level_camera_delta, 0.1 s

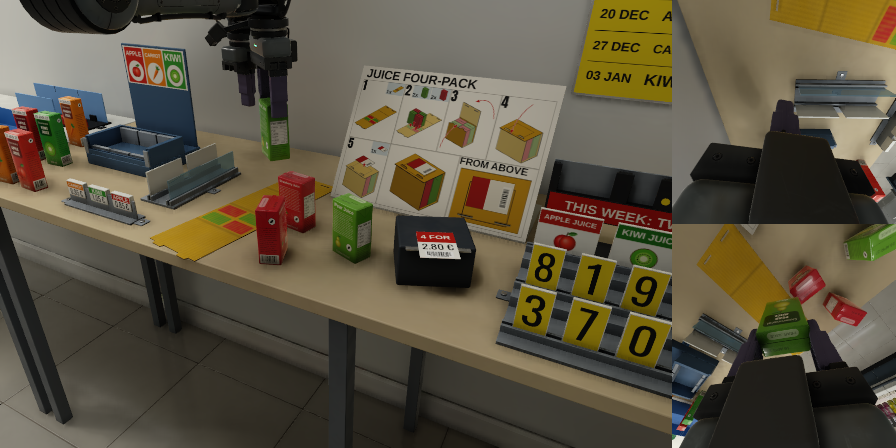R -115 228 906, 1 100 0, 40 0 -92, 62. L -205 277 1156, 0 100 0, -61 0 -79, 0. Base. Camera 458, 0 46 89, 100 -1 0

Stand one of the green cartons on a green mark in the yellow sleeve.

R440499495500473500497 L500500500 B500500500
